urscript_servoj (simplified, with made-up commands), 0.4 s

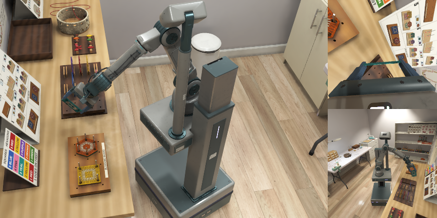R joints -89 16 -7 110 -51 29 -7, 214 549 150, 46 47 -75, 59 47 66, 95. Torso joints 389. Base. Camera -1066 977 1458, 56 -42 -71, -56 -82 4
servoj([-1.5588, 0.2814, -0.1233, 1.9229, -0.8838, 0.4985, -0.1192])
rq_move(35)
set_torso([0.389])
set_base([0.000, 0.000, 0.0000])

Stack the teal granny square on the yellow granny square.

servoj([-1.7849, 0.3252, -0.0685, 1.9431, -1.2506, 0.6588, -0.1727])
rq_move(58)
set_base([0.000, 0.000, -0.0001])
